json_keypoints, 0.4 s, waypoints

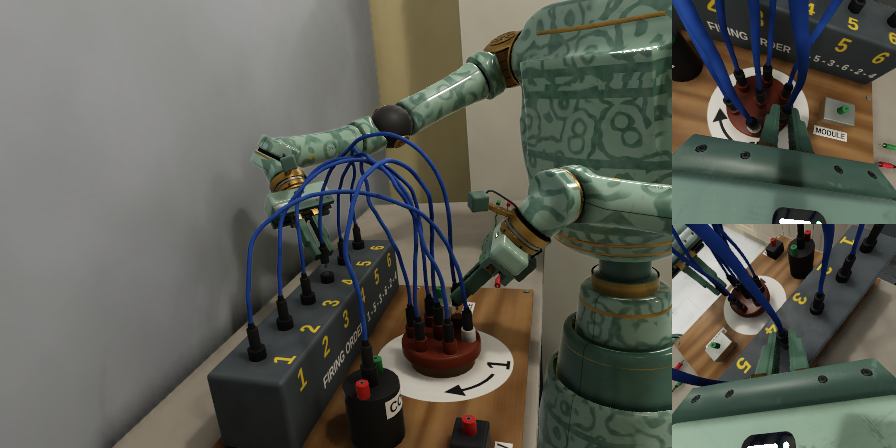R 631 -99 977, -2 70 -71, 100 3 0, 13. L 481 76 911, 50 -50 -71, -71 -71 0, 13. Base. Camera 931 673 1266, -38 -88 -29, -89 43 -14
{"right": {"points": [634.4, -183.2, 1062.7, 614.9, -99.4, 977.4, 648.0, -98.2, 977.4]}, "left": {"points": [421.5, 135.8, 996.1, 469.5, 64.0, 911.2, 492.9, 87.4, 911.1]}, "base": [0.0, 0.0, 0.000]}

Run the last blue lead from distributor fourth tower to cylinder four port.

{"right": {"points": [634.4, -183.9, 1050.0, 621.5, -99.2, 965.4, 641.5, -98.5, 965.4]}, "left": {"points": [421.4, 135.8, 984.1, 474.2, 68.6, 899.2, 488.3, 82.8, 899.1]}, "base": [0.1, 0.0, 0.000]}
